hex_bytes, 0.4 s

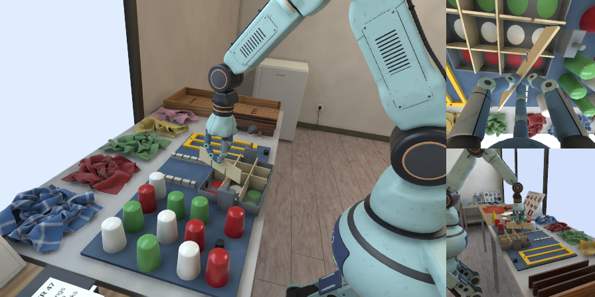R 19 406 692, 0 100 0, -70 0 -72, 0, tips 0 -9 145, 4 4 145, -6 4 144. Base. Camera 1331, 4 47 88, 100 -8 0

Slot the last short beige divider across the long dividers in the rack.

9F47BE8207FD7F849FBC7800800800800800800800800800800800800
